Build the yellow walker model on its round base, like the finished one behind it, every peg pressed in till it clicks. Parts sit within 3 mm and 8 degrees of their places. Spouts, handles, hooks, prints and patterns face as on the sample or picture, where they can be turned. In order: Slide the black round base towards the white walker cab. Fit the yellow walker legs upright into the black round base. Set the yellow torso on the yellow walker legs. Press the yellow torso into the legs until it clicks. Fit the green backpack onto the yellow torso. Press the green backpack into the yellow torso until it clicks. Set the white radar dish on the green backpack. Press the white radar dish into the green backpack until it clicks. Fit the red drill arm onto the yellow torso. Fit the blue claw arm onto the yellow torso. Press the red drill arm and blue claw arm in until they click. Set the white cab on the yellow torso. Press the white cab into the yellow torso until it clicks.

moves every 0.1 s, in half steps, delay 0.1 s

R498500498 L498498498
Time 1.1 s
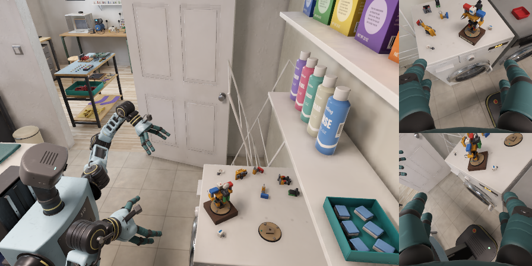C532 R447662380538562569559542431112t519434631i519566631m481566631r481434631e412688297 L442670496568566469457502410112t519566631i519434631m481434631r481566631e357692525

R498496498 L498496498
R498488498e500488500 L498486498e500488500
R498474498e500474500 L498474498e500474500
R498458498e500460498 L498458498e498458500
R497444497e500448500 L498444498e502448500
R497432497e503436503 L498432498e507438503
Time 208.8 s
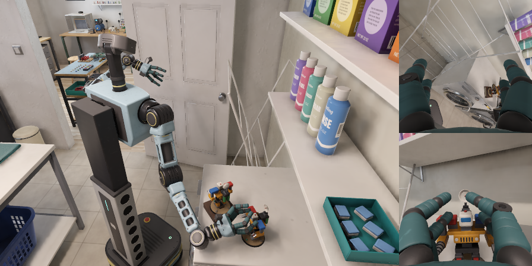C532 R540701416591467526529503404021t519471631i519508631m481530633r481470633e458694465 L432636622587549489531430435112t519566631i519434631m481434631r481566631e322653618

Rm500497499r500503499
hold
hold
R500490498m500500499
R500482500498500502500
R502474500497500507500
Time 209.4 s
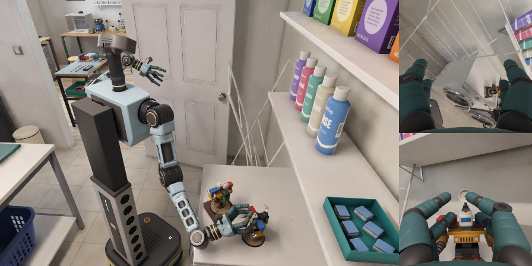C532 R541701416591467526529503404021t519471631i519508631m481525632r481475632e458694465 L432636622587549489531430435112t519566631i519434631m481434631r481566631e322653618

R504472501493500516500
R507476503489500525500
R509482504487500534500
R512488506486500538500
R513490505484500539500
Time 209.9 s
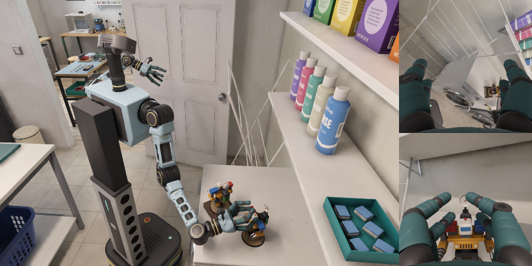C532 R542697416593476527529502404021t519471631i519508631m481525631r481475632e454695467 L432636622587549489531430435112t519566631i519434631m481434631r481566631e322653618

R511492504487500534500
R509492502490500527500
R506496501494500518500
R502498502
hold
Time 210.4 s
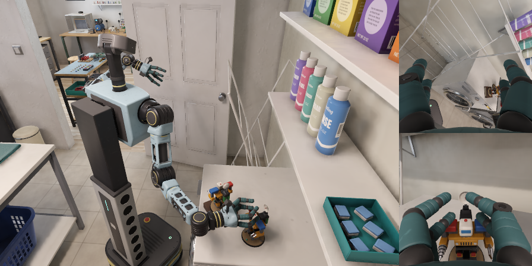C532 R544696417596502528528500404021t519471631i519508631m481525631r481475632e449694465 L432636622587549489531430435112t519566631i519434631m481434631r481566631e322653618

hold
hold
Rm500491500r500508500
Rm500489501r500512500
Rm500489501r500513500
Rm500490500r500510499
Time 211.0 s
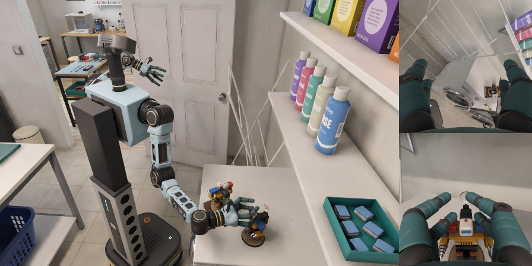C532 R544696417596504528528500404021t519471631i519508631m481522631r481478632e449694464 L432636622587549489531430435112t519566631i519434631m481434631r481566631e322653618

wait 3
Rr500501500
hold
hold
R500504498
R500508498
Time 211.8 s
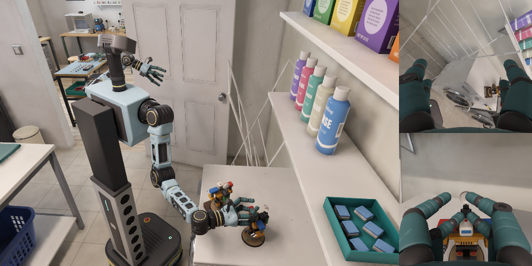C532 R544696417596504528528500404021t519471631i519508631m481510631r481490631e449694464 L432636622587549489531430435112t519566631i519434631m481434631r481566631e322653618

R500514500
R500516500
R500518500
R500518500
R500522500
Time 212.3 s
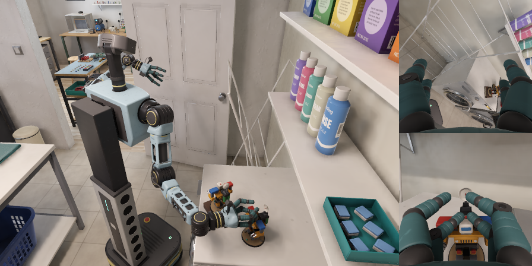C532 R544698417596503528528500404021t519471631i519508631m481510631r481491631e449694465 L432636622587549489531430435112t519566631i519434631m481434631r481566631e322653618

R502526500m500499499
R503528497m500498499r500499501
R505530497
Rm500496498r500497501
Rm500495498r500496501
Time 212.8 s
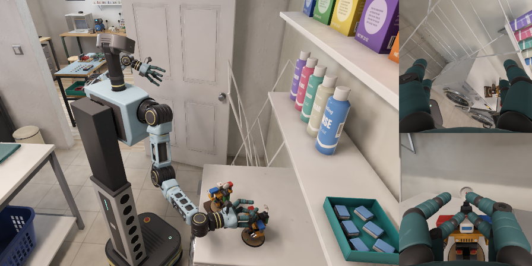C532 R544698417596502528528499404021t519471631i519508631m481511631r481491631e450694464 L431636623587548489531430436112t519566631i519434631m481434631r481566631e322653618

hold
hold
R503522497
R502516500
R502504498
R500494498
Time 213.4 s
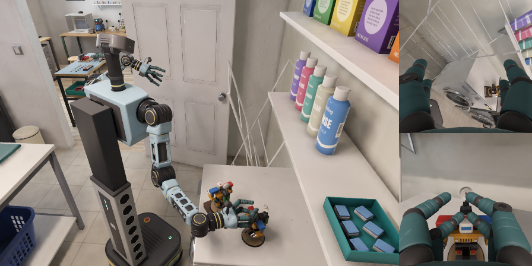C532 R544698417596502528528499404021t519471631i519508631m481510631r481490631e450694464 L431636622587549489531430435112t519566631i519434631m481434631r481566631e323653618

R484488493
R467482489m500501501r500501500
R443482482r500503500
R428484480r500503499
R430490479m500501500r500501500
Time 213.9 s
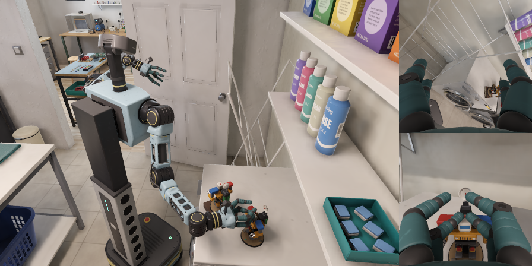C532 R541697416596504528528500404021t519471631i519508631m481509631r481490631e447694464 L432636622587549489531430435112t519566631i519434631m481434631r481566631e322653618

R441494483
R462498488r500499500
R480500492
hold
hold
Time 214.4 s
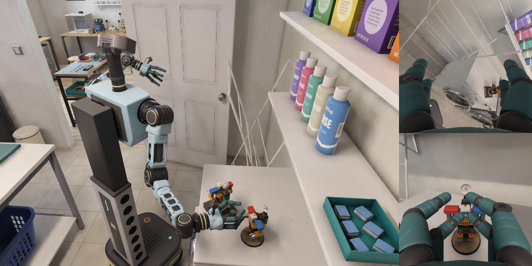C532 R531695413596504528528500404021t519471631i519508631m481510631r481491631e441694464 L432636622587549489531430435112t519566631i519434631m481434631r481566631e322653618

hold
hold
hold
hold
R502502500
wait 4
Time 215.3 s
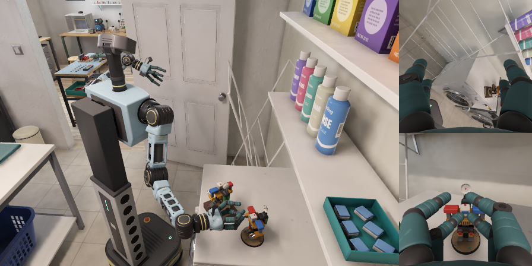C532 R530695413596504528528500404021t519471631i519508631m481510631r481490631e441694464 L432636622587549489531430435112t519566631i519434631m481434631r481566631e322653618

R493494497t500498500i500523500m500521500r500479500
R487488495t500486500i500535500m500533500r500467500
R473476492t500474500i500543499m500542499r500458499
R460462489t500466500i500542499m500542499r500458499
R445450484
R436442480t500487499
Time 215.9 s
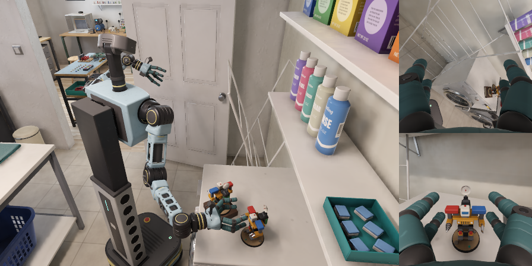C532 R527692412596504528528500404086t519447632i519549633m481549632r481451632e439693464 L432636622587549489531430435112t519566631i519434631m481434631r481566631e322653618

R436440480
R440444481
R454458486
R469470491
R483482496
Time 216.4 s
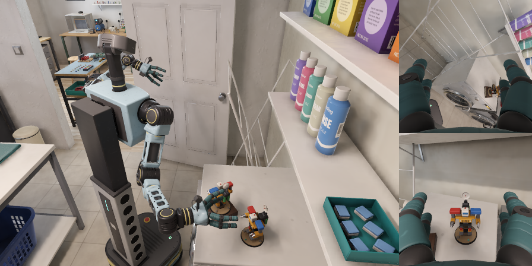C532 R516682408596504528528500404112t519434631i519566631m481566631r481434631e433691462 L431636622587549489531430435112t519566631i519434631m481434631r481566631e322653618

hold
hold
hold
hold
hold
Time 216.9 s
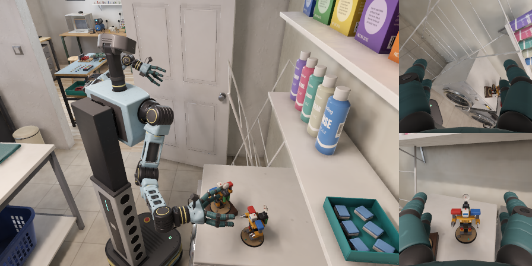C532 R513680408596504528528500404112t519434631i519566631m481566631r481434631e432691461 L432636622587549489531430435112t519566631i519434631m481434631r481566631e322653618

hold
hold
hold
hold
hold
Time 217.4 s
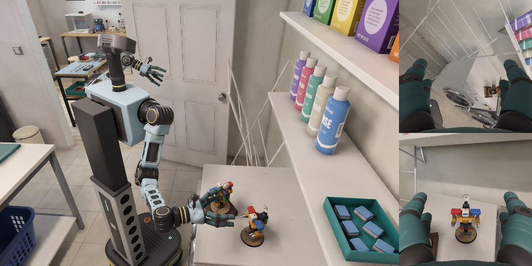C532 R513680408596504528528500404112t519434631i519566631m481566631r481434631e432691461 L432636622587549489531430435112t519566631i519434631m481434631r481566631e322653618

done
